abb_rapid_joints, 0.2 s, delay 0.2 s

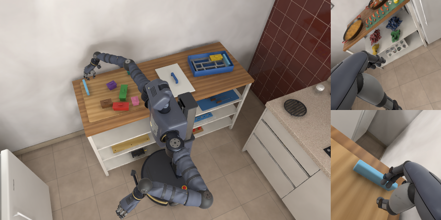R joints 105 85 -117 40 130 -60 -57, 426 -767 118, 0 0 -100, 100 3 0, 27, tips 15 26 124, 24 68 125, 6 68 125, -10 40 66, -21 39 60. L joints 90 97 -70 127 -102 77 -140, 419 414 242, 0 0 -100, -99 -15 0, 96, tips 15 12 123, 21 -106 124, 4 -106 125, -13 -107 122, -28 -104 102. Torso joints 701. Base. Camera 382 819 1572, -23 -56 -79, -93 37 1
T_ROB_R: MoveAbsJ [105.2,84.9,-116.7,40.3,130.3,-60.4,-56.9], vmax, fine, tool0;
T_ROB_R: g_MoveTo 27.4;
T_ROB_R: Set_thumb [15.1,25.6,123.9];
T_ROB_R: Set_index [23.5,67.9,125.3];
T_ROB_R: Set_middle [6.5,68.2,125.5];
T_ROB_R: Set_ring [-9.6,40.5,65.7];
T_ROB_R: Set_little [-21.1,38.8,59.5];
T_ROB_L: MoveAbsJ [89.6,96.8,-69.6,127.2,-101.5,77.2,-139.9], vmax, fine, tool0;
T_ROB_L: g_MoveTo 96.0;
T_ROB_L: Set_thumb [15.1,12.0,123.1];
T_ROB_L: Set_index [21.1,-105.7,124.2];
T_ROB_L: Set_middle [4.0,-106.2,125.3];
T_ROB_L: Set_ring [-12.6,-106.9,121.5];
T_ROB_L: Set_little [-28.2,-104.4,102.2];
Set_torso [701.1];
Set_base [0.0,0.0,0.0];

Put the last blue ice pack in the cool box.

T_ROB_R: MoveAbsJ [105.5,85.4,-116.5,40.7,129.9,-60.5,-56.9], vmax, fine, tool0;
T_ROB_R: g_MoveTo 27.8;
T_ROB_R: Set_thumb [15.2,25.7,123.9];
T_ROB_R: Set_little [-20.9,38.8,59.6];
T_ROB_L: MoveAbsJ [89.7,97.0,-69.4,127.7,-101.5,77.2,-139.7], vmax, fine, tool0;
Set_base [49.2,0.7,1.6];
